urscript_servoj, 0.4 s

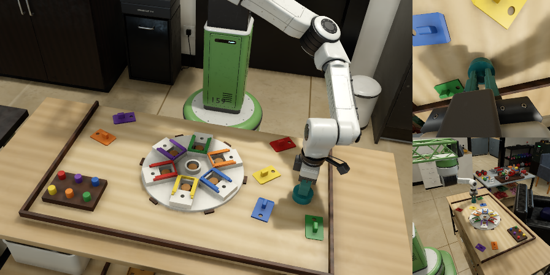R joints -91 67 103 75 -70 -72 106, 670 367 54, 0 0 -100, -99 10 0, 18. Torso joints 505. Base. Camera 1524 223 986, -73 -14 -67, -21 98 3
servoj([-1.5880, 1.1696, 1.8061, 1.3043, -1.2218, -1.2561, 1.8499])
rq_move(205)
set_torso([0.505])
set_base([0.000, 0.000, 0.0000])

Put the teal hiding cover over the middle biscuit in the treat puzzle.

servoj([-1.6226, 1.2658, 1.7897, 1.5306, -1.2677, -1.3523, 1.7195])
rq_move(255)
set_base([0.000, 0.000, -0.0001])
